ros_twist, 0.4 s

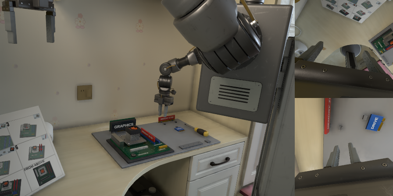R 479 -559 851, 0 0 -100, -99 17 0, 26. L 556 309 1307, 0 0 -100, 0 -100 0, 110. Base. Camera 9 787 1351, 38 -88 -27, -91 -41 7

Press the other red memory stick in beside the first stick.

right_twist: {linear: {x: 0.010, y: -0.198, z: -0.021}, angular: {x: 0.00, y: 0.01, z: -0.80}}
right_gripper: {position: 0.025}
left_twist: {linear: {x: 0.000, y: 0.000, z: 0.000}, angular: {x: 0.00, y: 0.00, z: 0.00}}
left_gripper: {position: 0.110}
cmd_vel: {linear: {x: 0.000, y: 0.000}, angular: {z: 0.000}}
